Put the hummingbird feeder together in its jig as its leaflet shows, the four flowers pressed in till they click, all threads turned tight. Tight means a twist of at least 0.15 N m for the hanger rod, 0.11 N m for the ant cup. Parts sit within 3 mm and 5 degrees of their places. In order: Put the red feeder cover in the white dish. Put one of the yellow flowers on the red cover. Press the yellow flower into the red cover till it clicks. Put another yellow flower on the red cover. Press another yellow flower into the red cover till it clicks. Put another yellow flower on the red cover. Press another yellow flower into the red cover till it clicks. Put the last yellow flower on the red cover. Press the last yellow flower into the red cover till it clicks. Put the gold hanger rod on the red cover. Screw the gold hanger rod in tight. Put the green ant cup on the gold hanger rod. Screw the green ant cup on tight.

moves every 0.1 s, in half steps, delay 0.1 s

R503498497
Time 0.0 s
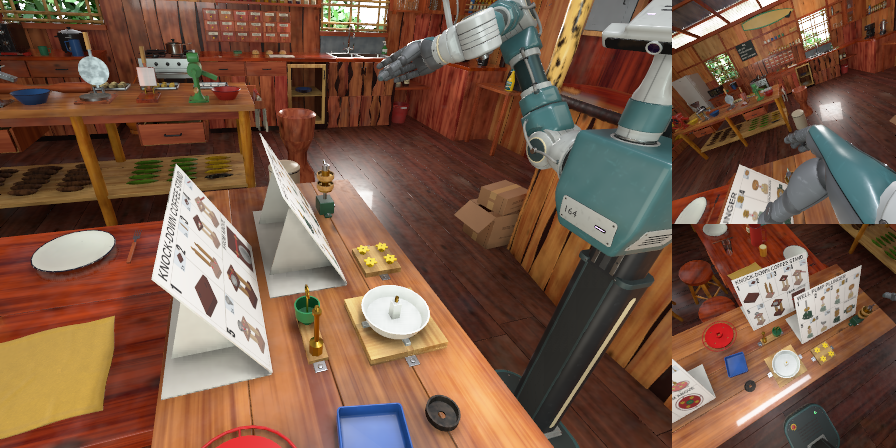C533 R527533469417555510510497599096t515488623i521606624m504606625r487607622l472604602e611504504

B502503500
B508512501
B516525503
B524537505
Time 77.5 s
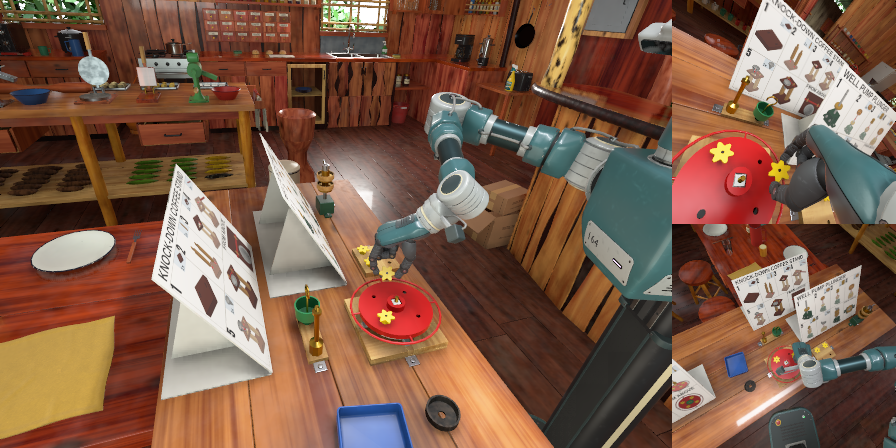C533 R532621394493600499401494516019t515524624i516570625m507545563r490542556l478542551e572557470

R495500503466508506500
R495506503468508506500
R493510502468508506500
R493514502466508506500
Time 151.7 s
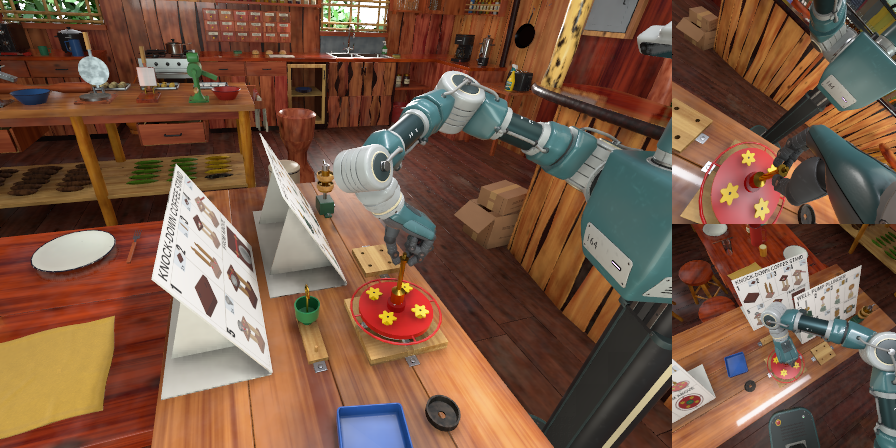C533 R536604383499600501599500513009t515533624i524556625m507560624r490542556l478542551e563541436

R501500496498616499500
R501500496498614499500
R501500496498614499500
R501500496498612499500t502509497i498495498m499495498e556458573
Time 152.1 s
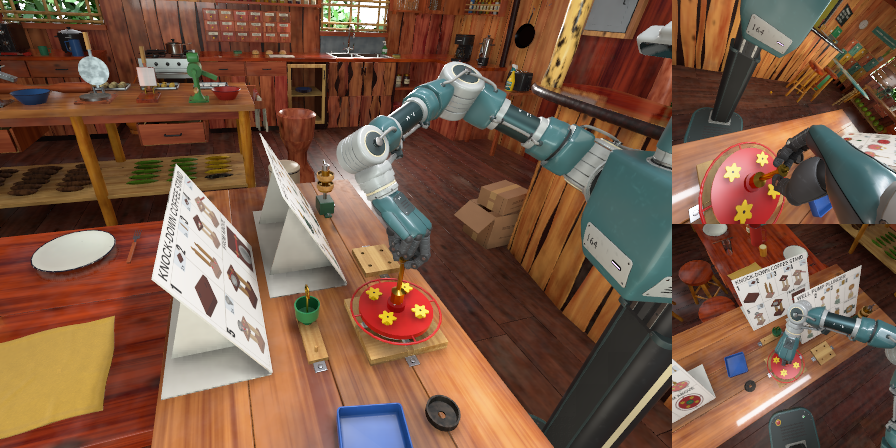C533 R537604383500600501575501434009t516533624i524556625m507560624r490542556l478542551e569538454

R501500496497600501500t501503499i499498499m500498499
R501500496499582502500t500499500i500501500m500501500
R501498496498546499500t500499500i500501500m500502500
R501498496498516499500t500498500i500502500m500502500
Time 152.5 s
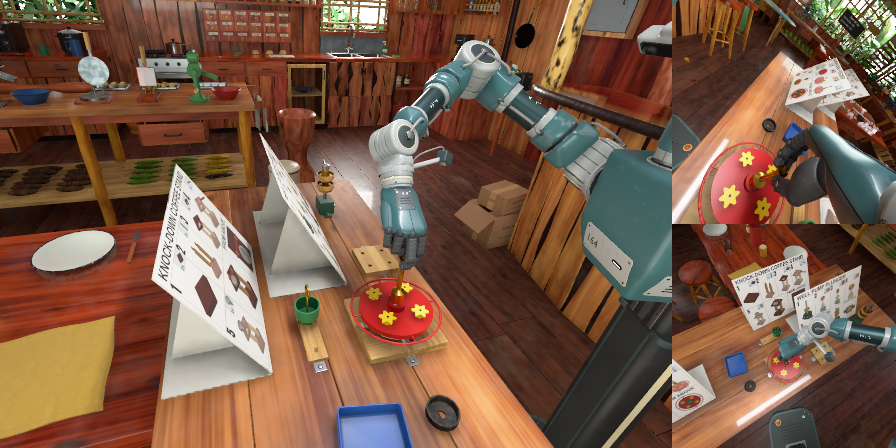C533 R537604383500600501511501401011t515532624i524557625m507560625r490542556l478542551e580528465

Rt500498500i500503500m500503500
Rt500498500i500503500m500502500
hold
Rt500499500i500505500r500498502l500499501
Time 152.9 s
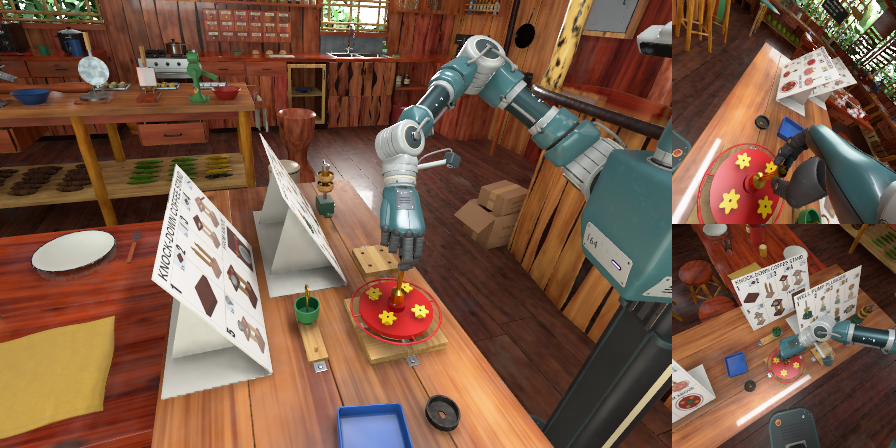C533 R537604383501600500504500400018t515529624i524560625m507563625r490542556l478542551e581527465

Rt500501500m500501500r500498506l500498505
Rt500500501l500499504
Rl500499503
Rm500501501r500500502l501498503
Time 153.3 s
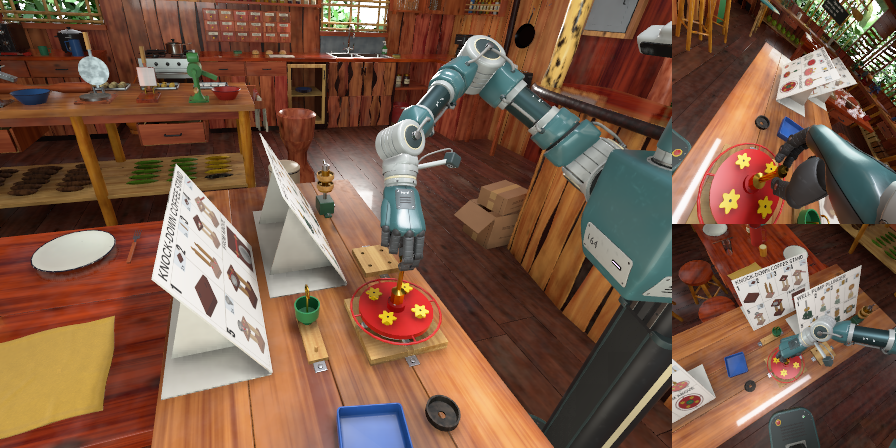C533 R537604383501600500504500400020t515529625i524564625m507564625r490540561l478540555e581527465

Rr500500502
Rt500500499r500500502l501499503
R501498498502482501500r500500502
R501498498501454503500r500500502
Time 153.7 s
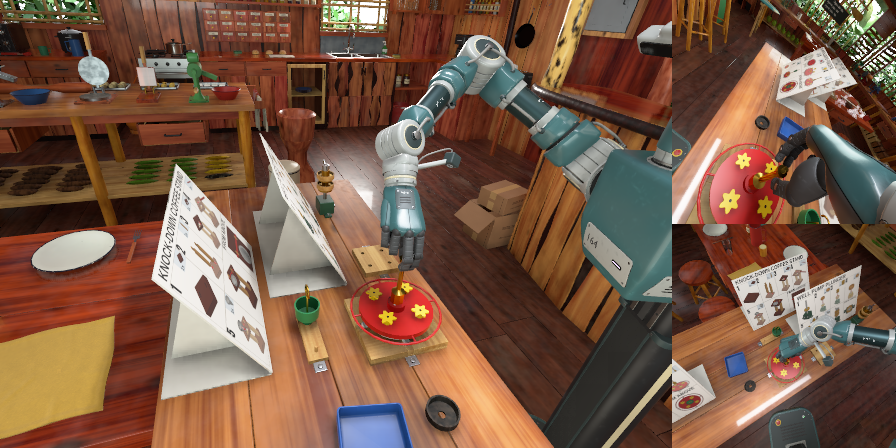C533 R537604383500600500506500400021t515529625i524565625m507565625r490540564l479538558e581527465

R501500498499424502500r500500502l500501501
R501502498500402500500
R501502496500390500500
R504500495502386501500
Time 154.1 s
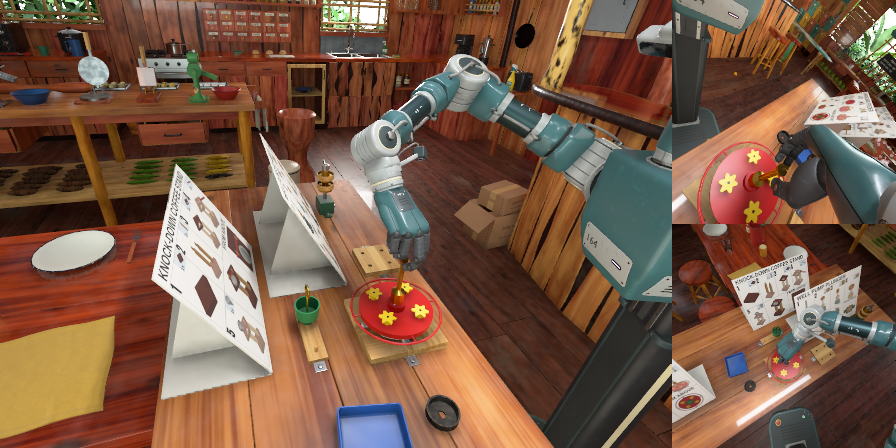C533 R536604383500600500561500421021t515529624i524565625m507565625r490540566l479539559e573536460

R503500497502384501500e458522404
R503500497502384501500
R503500497502386501500
R503500499502386501500
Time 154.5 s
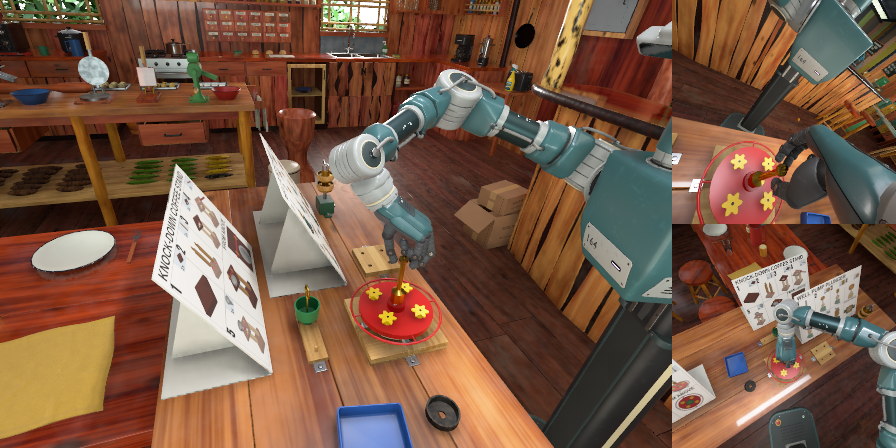C533 R536604383500600499600500505021t515529624i524565625m507565625r490540566l479539559e563542438

R503500499502386501500
R501500496501384503500e504470442
R502500494501384503500e515452454
R504498495503386503500e522444467
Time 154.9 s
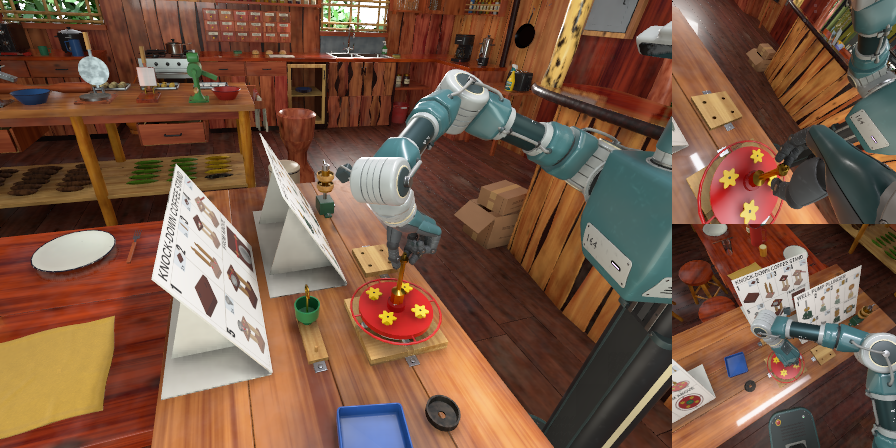C533 R536604383501600499569500572021t515529624i524565625m507565625r490540566l479539559e562540430

R503498497501386503500e522450491
R503498499501386503500
R503500499501386503500
R503498499499386502500e519474551
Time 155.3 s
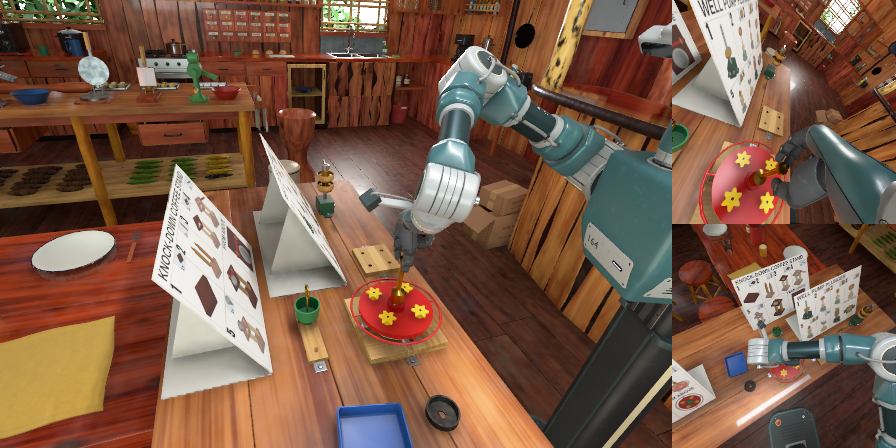C533 R536604382500600500491500600021t515529624i524565625m507565625r490540566l479539559e567530427

R503498499500386500500e516488571
R503498499499386502500
R503500499499388502500
R503498499499388502500
